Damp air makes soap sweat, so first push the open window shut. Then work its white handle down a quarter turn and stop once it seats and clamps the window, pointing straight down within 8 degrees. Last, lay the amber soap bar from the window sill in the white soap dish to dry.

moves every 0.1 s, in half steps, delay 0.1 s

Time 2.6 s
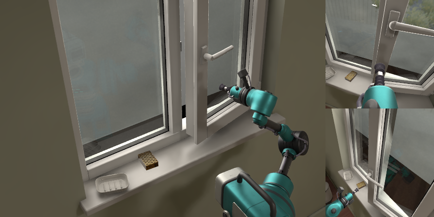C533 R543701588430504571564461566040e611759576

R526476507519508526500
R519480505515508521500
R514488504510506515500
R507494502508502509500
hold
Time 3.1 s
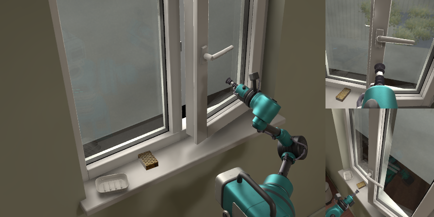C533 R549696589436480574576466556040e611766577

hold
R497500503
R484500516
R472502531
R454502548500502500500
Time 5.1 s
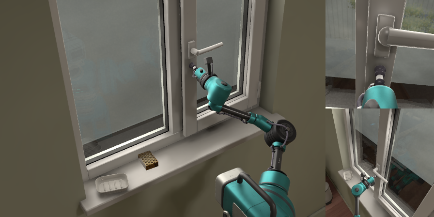C533 R516696625446479582582467546040e597750579

R484504524500502500500
R485504523
R490504516
hold
hold
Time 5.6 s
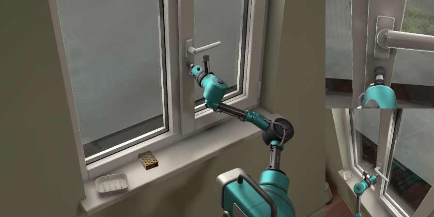C533 R514696628446479582583467545040e595748579

R506506498
R522504482
R542496463
R557488447
R565478446501502502500e528526500
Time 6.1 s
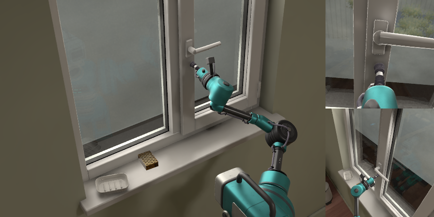C533 R523695620447479582583467545040e601752578

R566468461503502503500
R562448490507500505500
R557428515509500505500
R551420530511500507500
R545424538512500508500
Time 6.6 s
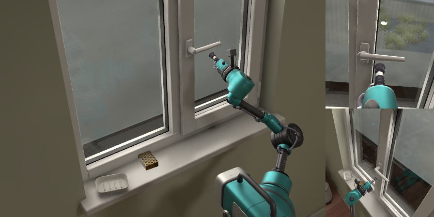C533 R538682618448473581584467543040e604753577

R524444550509500505500
R502466561505500503500
R484488562
R478504558
R481518542
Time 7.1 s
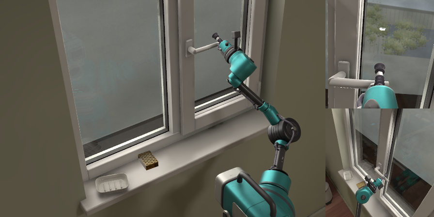C533 R539671635449467579585468542040e599745576

R486528527
R490536519
R488542520
R485560523
R481572521
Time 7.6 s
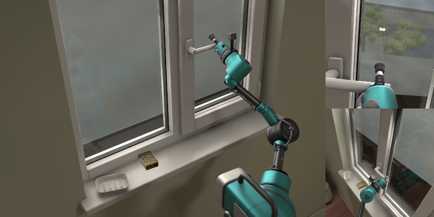C533 R538677637449466579585468542040e600748577

R477572516
R475568510
R472566507
R470564502
R468562496
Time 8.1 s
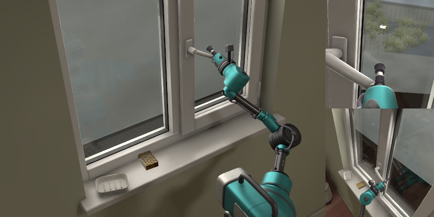C533 R535688636448467579585468542040e603756579

R465560493
R463556487
R462552482
R459548479
R454544476e492516506
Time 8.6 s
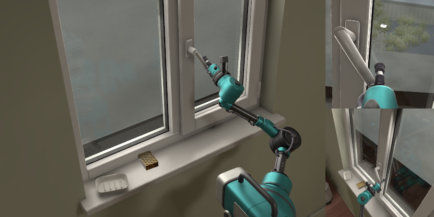C533 R530696632449467579585469542040e603760580

R447538474e488512507
R444534474e487502506
R446528472
R447524474
R448520475
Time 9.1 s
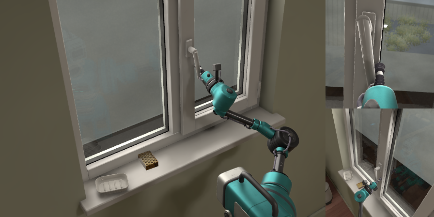C533 R523701627449467579585469543040e601760581

R451518476
R456516479
hold
hold
hold
R484512493
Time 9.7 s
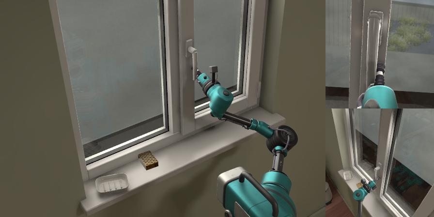C533 R521701626448467579585469543040e600759581

R502512496
R525516474495504494500
R549520446484504490500
R561526426478502487500
R554534421481500487500
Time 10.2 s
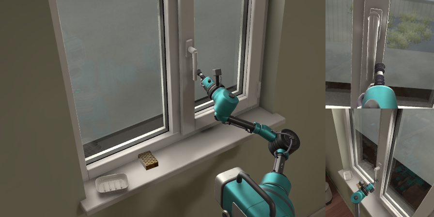C533 R526705620447474581584467544040e605764580

R533540436496494493500
R513546456513486500500
R492550475522482505500
R474554488528480508500
R462558492529480507500
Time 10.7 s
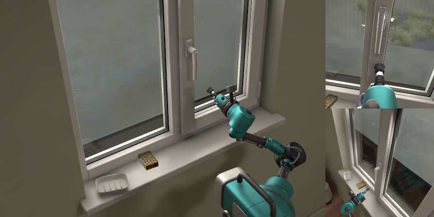C533 R533716605439474575578463550040e611779578

R458560493529478504500
R454560492531476500500
R450558490531476497500
R446556488530478493500
R442552486529478488500
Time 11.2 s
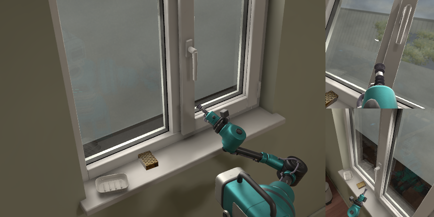C533 R522732602427454551569450553040e613794575

R439546486526480484500
R437540487525482480500
R436534488525484477500
R435530494524484475500
R435528500521486472500
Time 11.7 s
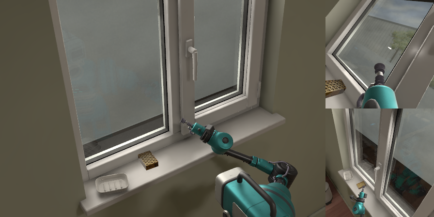C533 R505744598413457525550428548040e604800577

R436528501520486471500
R442526502518488469500
R449526504518490469500
R459528503517494467500
R463530502516496466500
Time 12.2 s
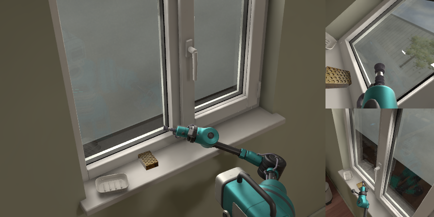C533 R486753597402482506519408535040e593790584

R470530502515498464500
R473530499512500464500
R479530497510502465500
R482528494509504464500
R484524490509506464500
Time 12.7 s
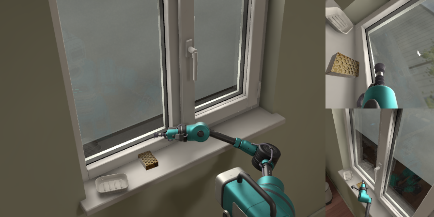C533 R479762597401514505487404523040e587782586

R487520490509506464500
R490518488508508462500
R494516487506510464500
R499512483506510464500
R502510483506512464500
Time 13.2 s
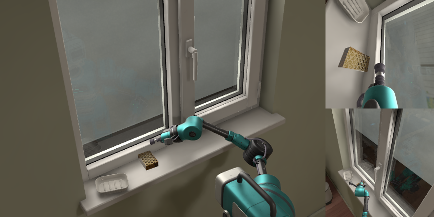C533 R476767594411543514460410519040e580777587

R505508481507512465500
R507506481506512466500
R509504480505512465500
R511502478505512465500
R512502477505514465500
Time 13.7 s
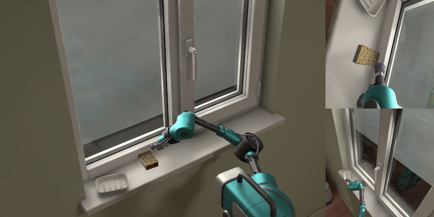C533 R478769588434570527432429520040e567769586

R512500480506512469500
R510500484504508476500
R508500491503506485500
R505500496501504492500
hold
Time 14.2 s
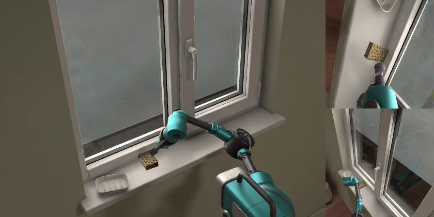C533 R480769584453581535421444524040e561764585

hold
R493506504496500495460
R486514509491500486500
R483522514489500478500
R478526518485502473500
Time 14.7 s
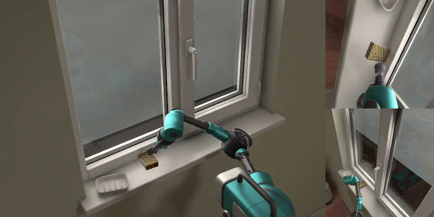C533 R479771585461586532416452527000e556763583

R475528520484502472500
R477530519484502472500
R478532518485502473500
R482532515487502475500
R489532509492500484500
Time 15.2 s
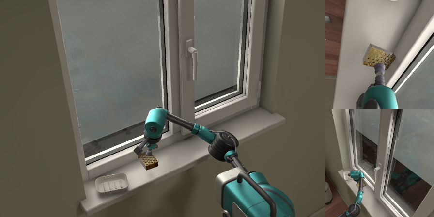C533 R473778590484597520408478533000e544762579

R495530504496500493500
R498528501
R499522498
R500512500500500500500
hold
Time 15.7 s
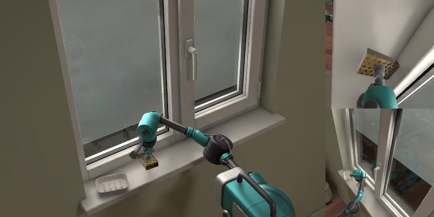C533 R471785591492598516407487534000e540764577

hold
hold
R503490495504496502500
R507472489507490505500
R508452485506486508500
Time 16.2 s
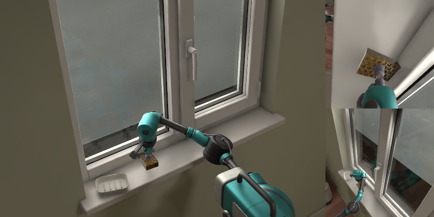C533 R471785591492598516406487533000e541764577

R507444481505484506500
R499452477507478505500e507472496
R491464474505474503500e502472493
R481480474503472500500
R473492473502470499500
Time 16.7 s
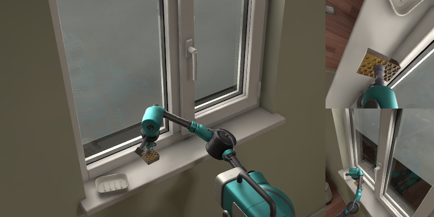C533 R471772585483597519403481512000e542757576

R469496472502468499500
R469498472502468499500
R467500470502468499500
R467500470502468499500
R469498472503468500500
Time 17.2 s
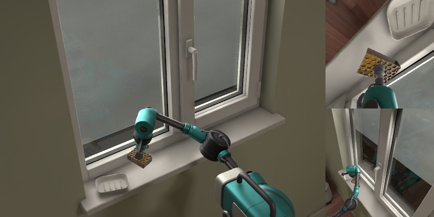C533 R463771577480597514403483481000e535757572

R469498472501470502500
R469498472502470499500
R469498472502468499500
R469498472502468499500
R469500472502468499500
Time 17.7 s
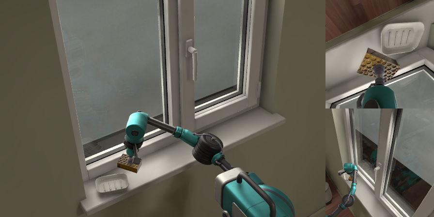C533 R454771568477597509413484453000e527756566

R469498472502468499500
R469498472502468499500
R469498472502468499500
R469498472502468499500
R470500473503470500500
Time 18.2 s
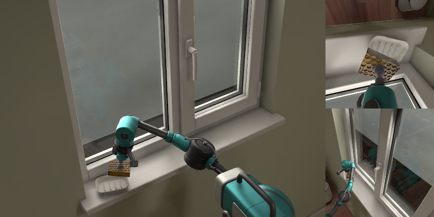C533 R445771561477597503431486428000e519754556

R471504477503474500500
R475508489502480499500
R480512498500488500500
R490508501500494500500
R497504503
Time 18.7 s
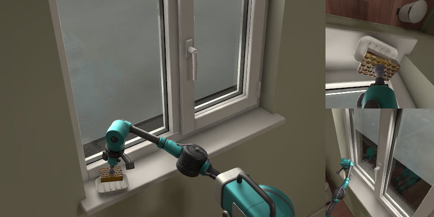C533 R439773557478598499446487417000e513754548

hold
hold
R502512499499500498500
R502524499498500494500
R500530500496500493500
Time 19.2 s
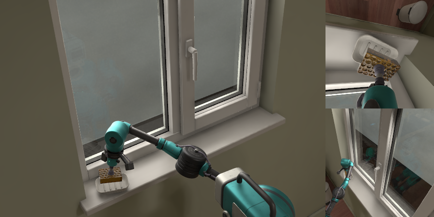C533 R439774557479598499447488416000e513754548

R499530498496500493500
R502528499499500493500
R502526499499500493500
R500516500
hold
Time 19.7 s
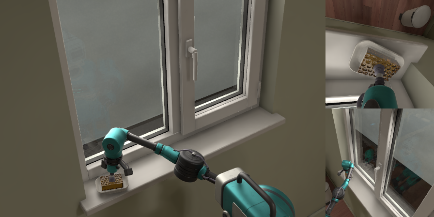C533 R439782557486599497446490417000e511758547

hold
R498502501498500501530
R498500501
R498498501
R498494501500500503500
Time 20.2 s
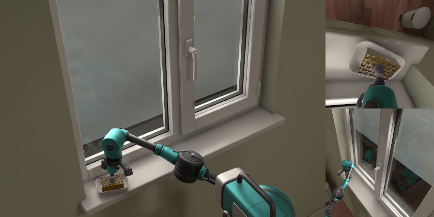C533 R439782557487599497446490416040e511757546

R500480500504500507500
R502462499505500512500
R511450491505500519500
R522446482508500525500
R535446473510500528500
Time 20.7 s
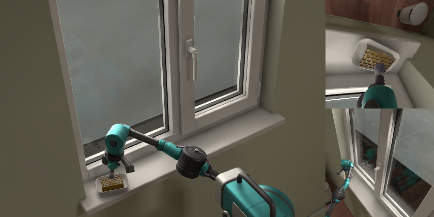C533 R440775556477597500447487416040e515756552

R541448465510500531500
R545452463510500531500
R543456467509500529500
R532466473506498523500
R522476482504498515500
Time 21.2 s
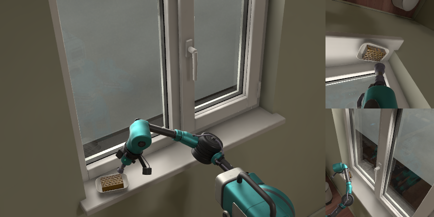C533 R451761547451587509451481415040e530754568

R509488492502500506500
hold
hold
hold
hold
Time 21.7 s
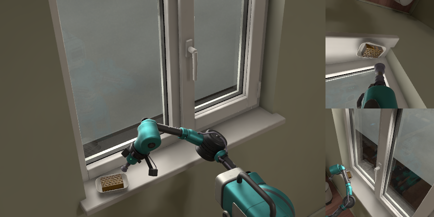C533 R453758545445583511453479414040e533753570

hold
hold
hold
hold
hold
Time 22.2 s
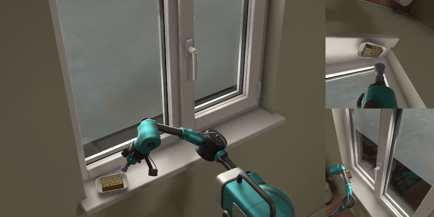C533 R453758545445583511453479414040e533753569

done
